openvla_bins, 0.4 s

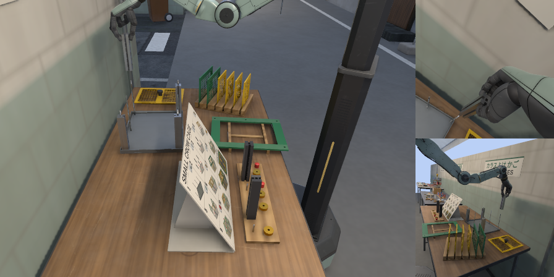R -356 -440 1279, -3 84 55, -100 2 -8, 22, tips 20 35 149, 31 76 150, 8 76 150, -13 51 67. Base. Camera 737, 3 -84 -55

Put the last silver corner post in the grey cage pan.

128 147 141 128 128 128 16 128 128 128 128 128 128 128 128 128 128 128 128 128 128 128
